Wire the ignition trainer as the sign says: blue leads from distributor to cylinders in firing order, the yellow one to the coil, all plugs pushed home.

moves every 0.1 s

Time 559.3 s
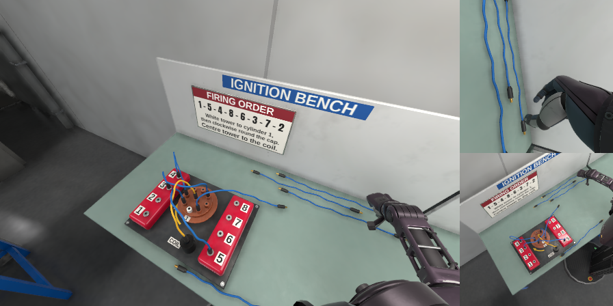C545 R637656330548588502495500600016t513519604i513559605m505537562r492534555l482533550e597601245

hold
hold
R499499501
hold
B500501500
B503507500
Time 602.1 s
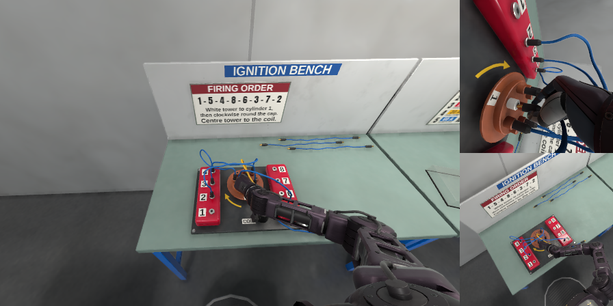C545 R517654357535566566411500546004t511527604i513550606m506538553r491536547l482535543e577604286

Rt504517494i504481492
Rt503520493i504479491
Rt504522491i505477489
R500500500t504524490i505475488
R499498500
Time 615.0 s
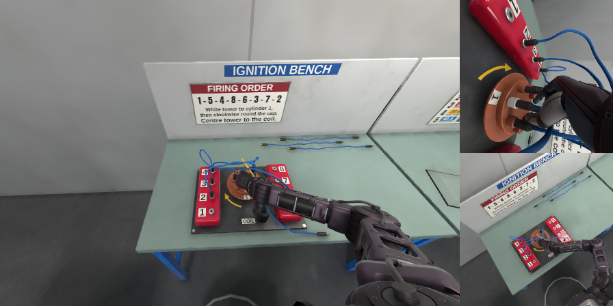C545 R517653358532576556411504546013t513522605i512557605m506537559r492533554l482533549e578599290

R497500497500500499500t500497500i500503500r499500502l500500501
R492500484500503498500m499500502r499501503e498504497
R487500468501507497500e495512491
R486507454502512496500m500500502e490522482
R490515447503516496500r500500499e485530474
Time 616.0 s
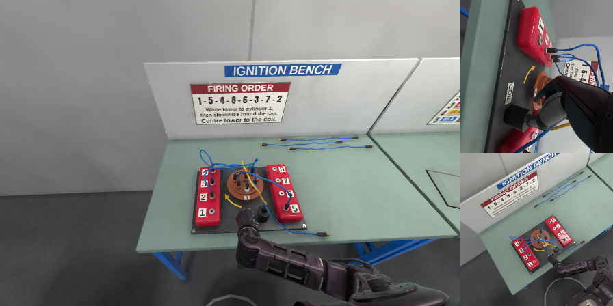C545 R523661319559570540439506579016t513519605i513560605m505537562r491534556l482533550e573618264

R545493465500518500500e509506433
R550489474499517498500e508501439
R553488481499518496500e504498446
R555489490498518495500e499498457
R557492497498518494500e494499466
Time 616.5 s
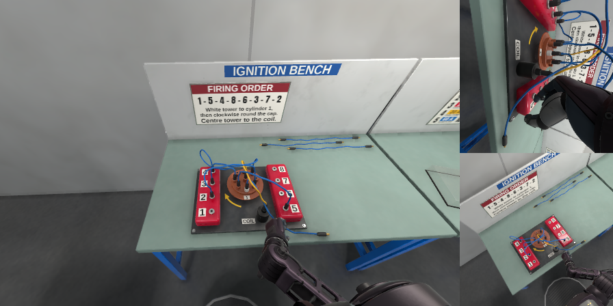C545 R549655309570569518466509594016t513519605i513560605m505537562r491534556l482533550e576618236

R556496505499518495500e489502475
R556501511501517497500e484504481
R556508515503516501500e481506486
R555514517505514505500e487505493
R550520517506511507500e497502501
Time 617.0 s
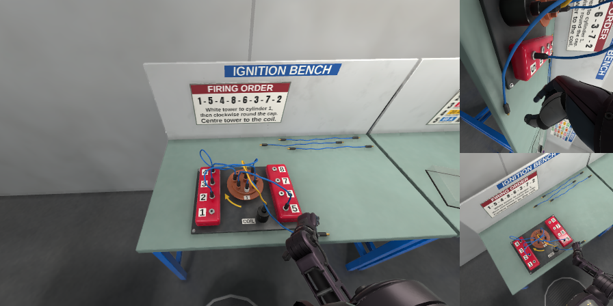C545 R577659313572569501493506600016t513519605i513560605m505537562r491534556l482533550e570620227

R543524516506509507500e504500507
R530525512505506506500
R517522508504503504500
R506513505
R501505502
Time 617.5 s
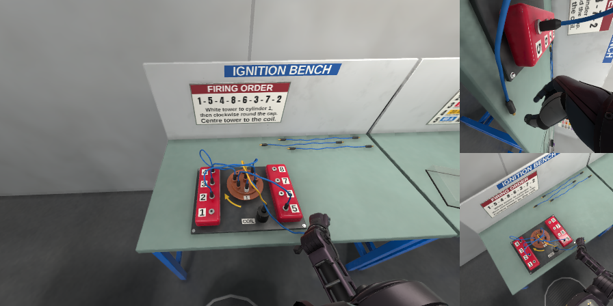C545 R588668317567574500500500600016t513519605i513560605m505537562r491534556l482533550e570620229

hold
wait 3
R499500501
R499500502
hold
hold
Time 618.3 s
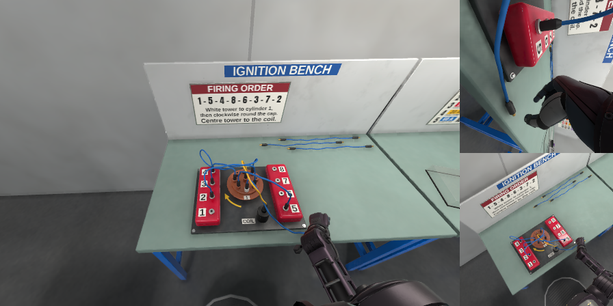C545 R588668317567574500500500600016t513519605i513560605m505537562r491534556l482533550e570620230

hold
R501511499500501501500t500501500
R503523499500502501500t501507499i501494499m500500499
R503529499t500501500i500499500m500500501
R502526499t500509498i501492498m500500499r500500499l501500499
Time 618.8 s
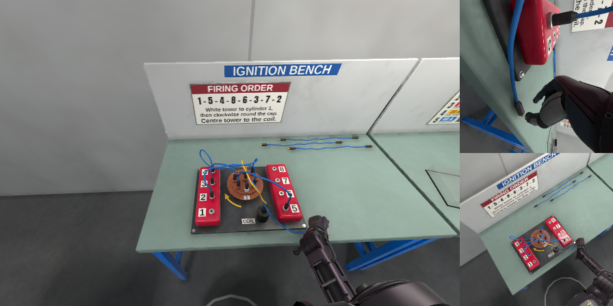C545 R590676317567574499502500600011t513523604i513557605m505536562r491534556l482533550e568621231

R501520499t499497500i499501500m500500501r501500500l501500500
R501515500
Rt500495501i499504501
R500503500
hold
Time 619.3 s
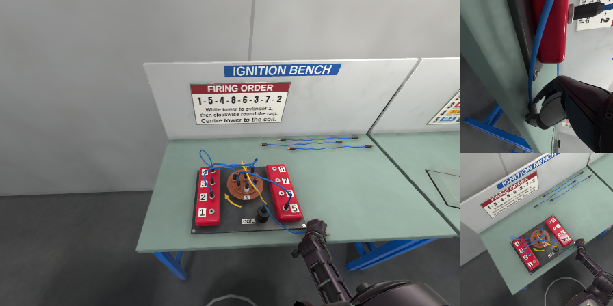C545 R590682317567575499502500600014t513521604i512558605m505536563r492534556l483533550e566622232

Rt500506500i500496500r499500500
hold
Ri500496500
Rt500504500i500496500
Rt500504500i500496500
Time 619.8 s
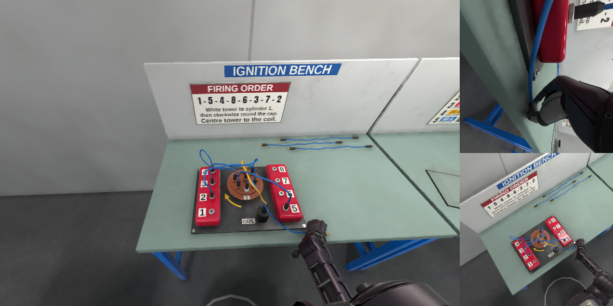C545 R590682317567575499502500600005t513527605i513553605m505536563r491534556l482533550e566622232

Rt500504500i501495500
Rt501505498i501495498m500500499
Rt502514495i503486495m500500497r500500498l500500498
Rt503523490i504478490
Rt503524490i504478490m500500497r500500497
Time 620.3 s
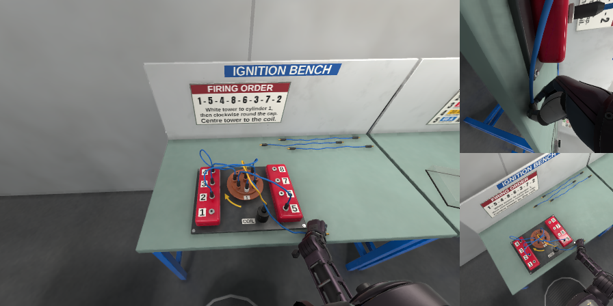C545 R590682317567575499502500600002t513529604i514551605m505537560r491534554l482533549e566622232

Ri504477490m500500497l501500498
Rr500500498
Rt502516494i503484494m500500497r500500498l501500498
Rt501510497i502490497r500500498l500500498
Rm500500497r500500498
Rr500500498l500500498
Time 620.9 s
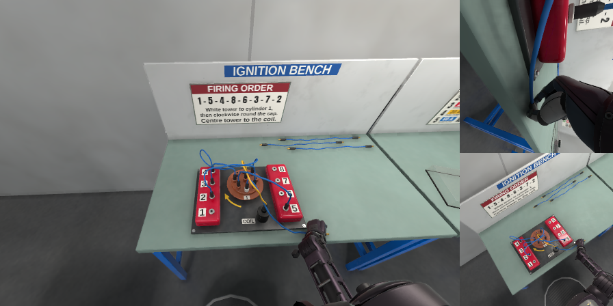C545 R590682317567575499502500600003t513528604i513551605m505537556r492534551l482533545e566622232

Rm500500498r500501498l500501498
hold
hold
Rt500506498i500495498
Rt500500501i500499500r500499501l500499501
Rt500498500i500502500
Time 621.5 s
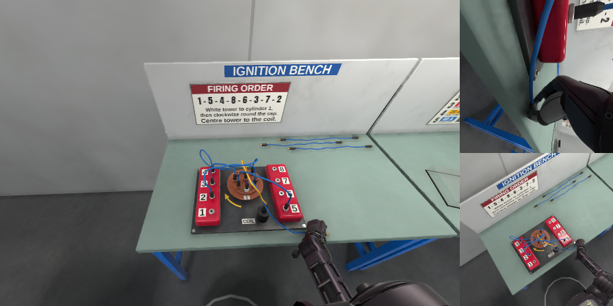C545 R590682317567575499502500600005t513527605i513553605m505537554r492534549l482533544e566622232

Rt500496500i500504500
Rt500493499i500506500m500500502r500500501l500500501
Rm500500505r500500502l501499502
Rt500497500i500502500m500500505r500501504l500501503
Rm500500505r500500504l500500503
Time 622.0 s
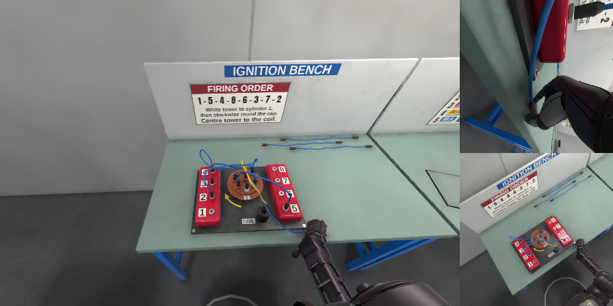C545 R590682317567575499502500600014t512520604i513558605m505537558r492534552l482533547e566622232

R498491500t500499500i499501500m500500504r500501503l500500502
R497475500m500500502r500500502l501499502
R495466500m500500502l501500501
R494467500r500500501l500500501
R494477500
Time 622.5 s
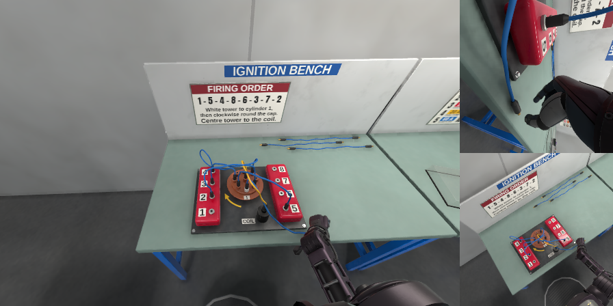C545 R589671317567575499502500600015t512520604i512559605m506536562r492534555l482532549e569621230

Rl500500501
hold
hold
R502511501i500499500e502500503
R504523501t501505499i501494499m500500499
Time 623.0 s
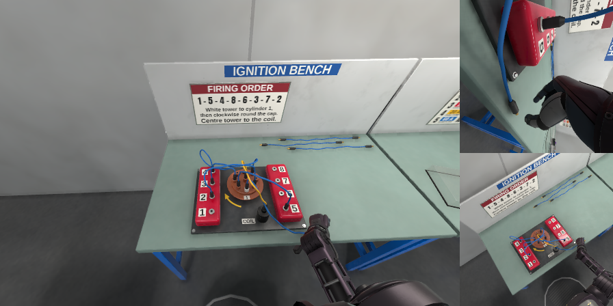C545 R589671317567574499502500600015t512520604i512559605m506536562r492534555l482532550e569620230

R504528501500499499500t501500500i500499500m499500500
R503525500t500500501
R502519500t500499501m500500501
R501514500
R500508500
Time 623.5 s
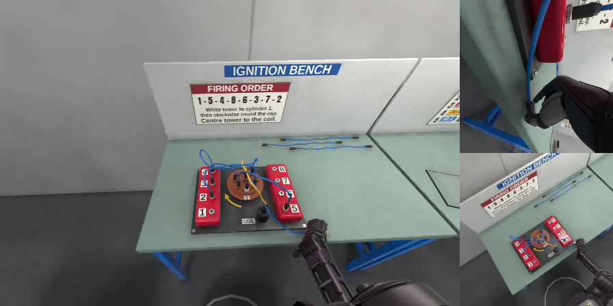C545 R591681317567574499501500600014t513521605i513558605m505536563r492534555l482532550e567622232

R499503500
hold
Rt500506500i500495500
hold
Rt500506500i501494500
Rt500506500i501494500
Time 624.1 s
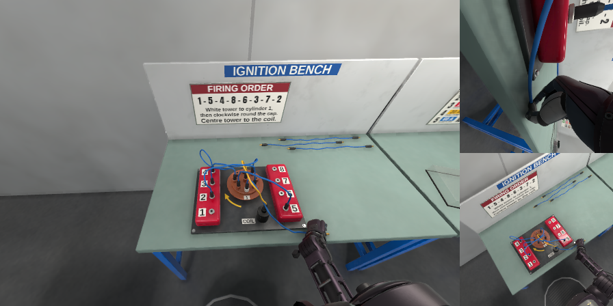C545 R591682317567574500501500600006t513526605i513554606m505536563r492534555l482532550e567622232

Rt500505500i501494500
Rt500506498i500494498m500500499
Rt501515494i502485494m500500498r500500498l500501498
Rt503524489i504477489m500500497l501500498
Rt503525489i504477489r500500497l501500498
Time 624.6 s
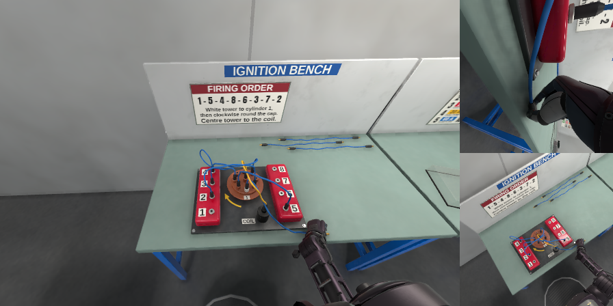C545 R591682317567574500501500600002t513528604i513551605m505536561r492534554l482533549e567622232

Rt503525489i504476489m500500497l501500498
Rm500500497r500500498
Rr500500498l500500498
Rt505524489m500500497r500500498l500500498
hold
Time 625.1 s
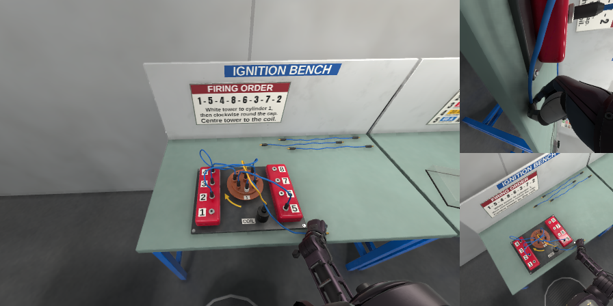C545 R591682317567574500501500600002t511529604i515551606m505536557r492534551l482533546e567622233

Ri503475488m500500497r500500498l500501498
hold
hold
Rm500501499r500501498l500501499
hold
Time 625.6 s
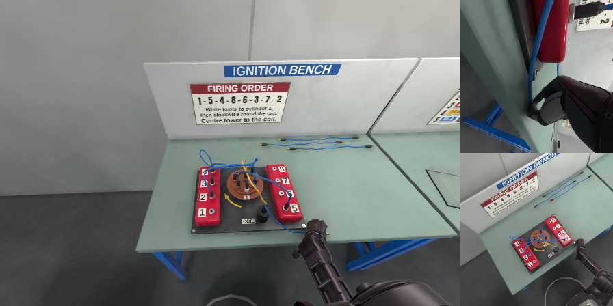C545 R591682317567574500501500600002t512529604i513551605m505537554r492534549l482534544e567622232

hold
R496488501501500503500
R490477502503500506500t505524489r499501499
R481469503505499511500
R474469504506499515500
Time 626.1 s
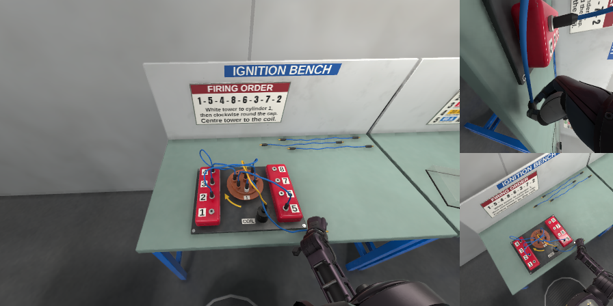C545 R588676318563578502501497600002t513529604i513551605m506537553r492535547l482535543e569621230

R470470505507499518500
R469474504508499519500
R469476504508499519500
R468478503508499519500
R468479503508498518500
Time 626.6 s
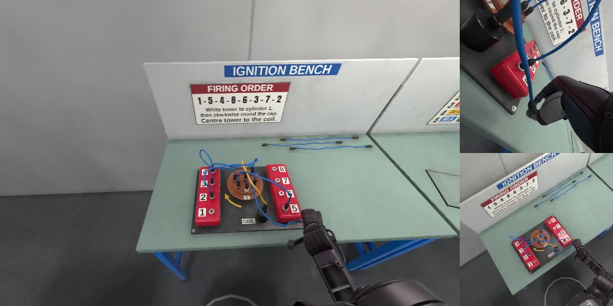C545 R571662320534593514502484599002t514529604i513551605m506537553r491535547l482535543e570619225

R467480503508498518500e501497493
R466481502508498518500e500498494
R464482501508497518500
R462482499508496518500
R460482498508495518500
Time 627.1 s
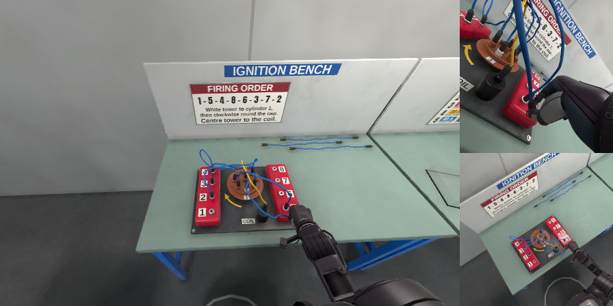C545 R556654321506596527504473596002t514529604i513551605m506537553r491535547l482535543e569618221

R458482496508494518500
R454483493508493517500
R450485491507492517500
R447488490506491517500
R447494492503492517500t502524489r500501500
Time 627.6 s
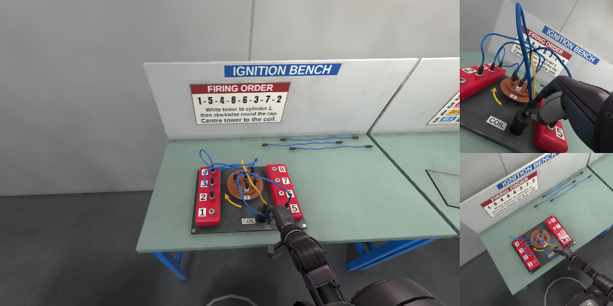C545 R530645318472588538503461592002t515529604i513551605m506537553r491535547l482535543e564619217

R447499495500493518500
R450504501497494518500
R454507506494495518500
R458509512491496517500e492511528
R459511517488496517500e496511537
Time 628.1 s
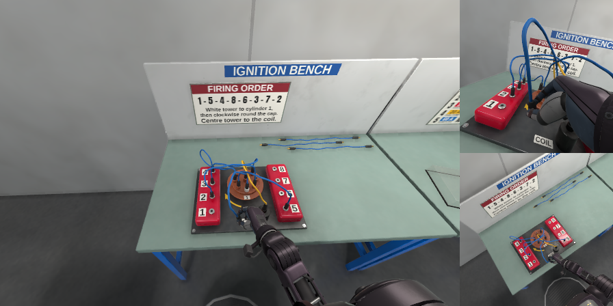C545 R506646318444577529505468595002t514529604i513551605m506537553r491536547l482535543e558623223

R459511523486495514500e495511547
R459511528485494511500e490510552
R460511531485493508500e486508556
R463512530486493505500
R473514524489494503500
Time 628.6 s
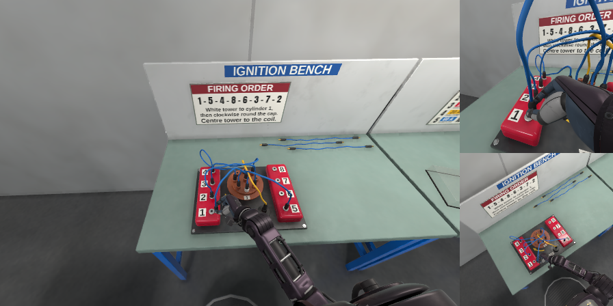C545 R486652330429570505499492600002t514529604i513551605m506537553r491536547l482535543e552627247

R483515515493496501500
R493511506496498500500
Rt501524490
hold
hold
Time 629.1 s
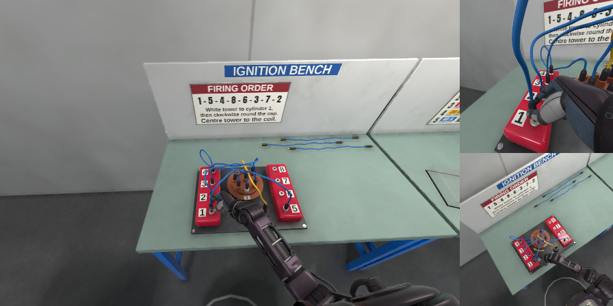C545 R482656334428569497496500600003t513529604i513551605m506537553r491536547l482535543e550627255

R499500500
hold
hold
R499503499
R499506499
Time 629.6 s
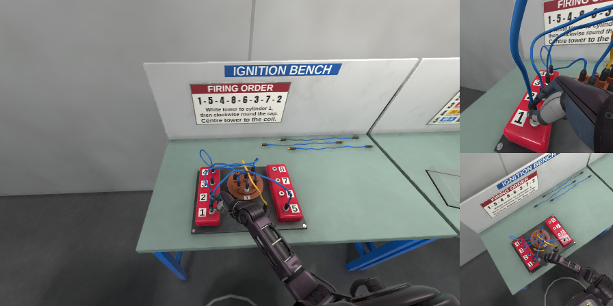C545 R482656334428569497496499600003t512528604i513550605m506537553r491536547l482535543e550627255

R499506499
R499504499
R499503499t504525489
R499503499
R499503500
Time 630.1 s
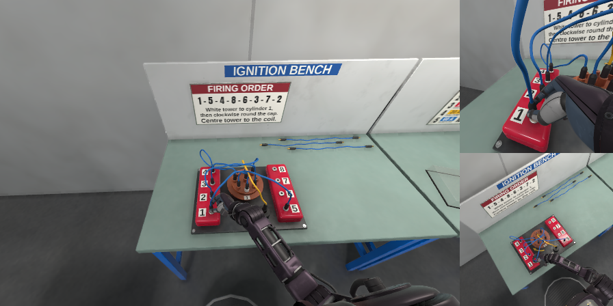C545 R482659334428569497496499600003t512528604i513550605m506537553r491536547l482535543e550627254

R499503500
hold
hold
R499504500t504528487i505472486
R499507501t505531484i507470483
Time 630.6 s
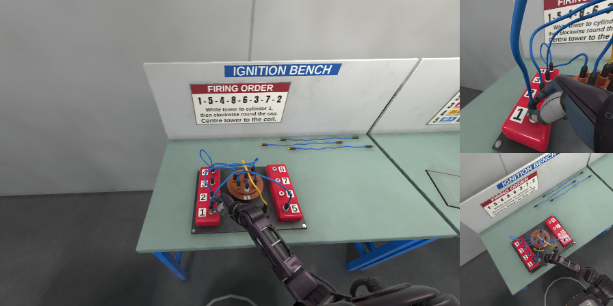C545 R482660334428569498496499600003t513528604i513550605m506537553r491536547l482535543e550627255

R499509500t504532483i506469482
R499510499
Rt502532484
hold
hold
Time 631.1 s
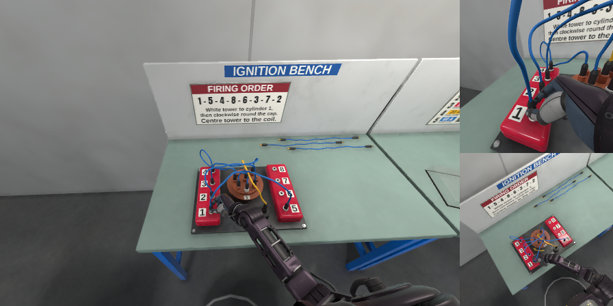C545 R482661334427569498496499600002t515529604i514550605m506537553r491536547l482535543e550627255

hold
R499503500t500517494i502483493
R499502500t500501500i500499500
R499501500t500498500i500502500
R499500500t500498500i500503500
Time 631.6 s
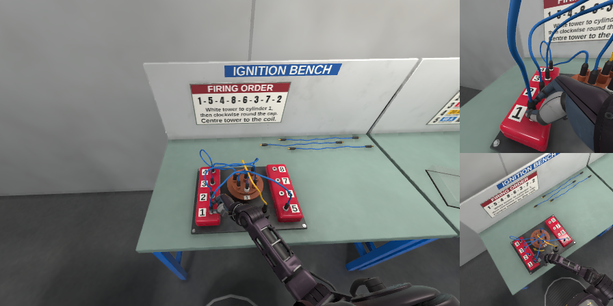C545 R482661334428569497496500600006t515526605i513552606m506537553r491536547l482535543e550627255

R499491500
R499483500
R499485499t500500499i501500500
Ri500499500
Rt500499500
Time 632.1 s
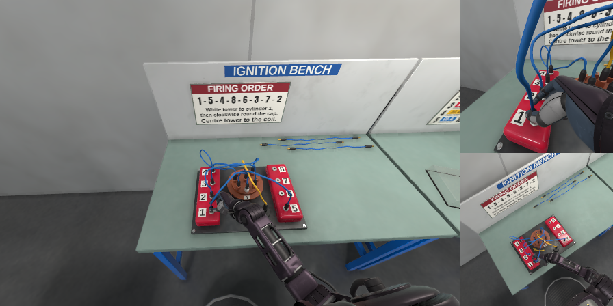C545 R482657334428569497496499600007t515525604i513553605m506537553r491536547l482535543e550627255

Rt499499500m500499504r500500503l500498502
Rt498500500i500501500m500499506r500498505l500499504
Rt498500500r500499503l500499503
Rr500499504
R498500499m500500502r500499504l500500501
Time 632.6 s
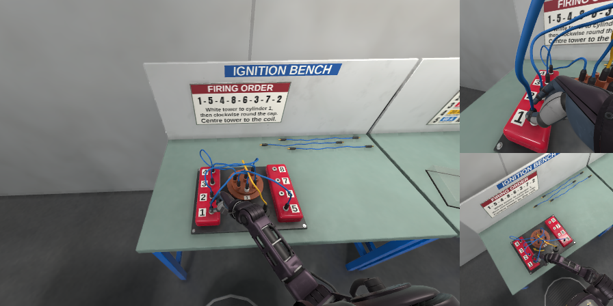C545 R482657334428569497496500600008t513525604i513554605m506536559r492535552l482533546e550627255

hold
Rm500500502l500500501
Rm500500502r500500501l501500501
Rl501500501
Rl500500501
R500500499l500500501
R501499498l500500501
Rt500504500i500495500l501500502
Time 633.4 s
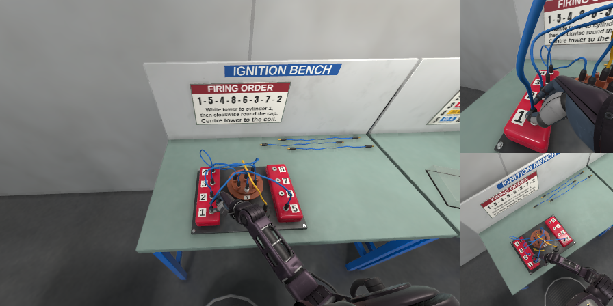C545 R482657333428569497496500600008t513524604i513554605m506536562r492534555l482533549e550627254

R500500499
R499502500t499504500i500495500l500500501
R499504500t499504500i500494500
R498504500499500499500t499500500i500499500
R497503501497500497500t500505499i501495498r500500499l500500499
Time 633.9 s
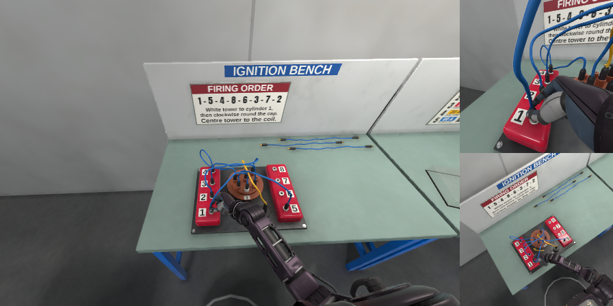C545 R482657334428569497496500600002t513528605i513549606m506536562r492534556l482533550e550627255

R497503501496500496500t501511496i502490495m500500498r500500497l500500498
R498503501497500497500t501515494i502486494m500500497l501500498
Rt501515494l501500498
Rm500500497r500500498l501501498
Rr500500498
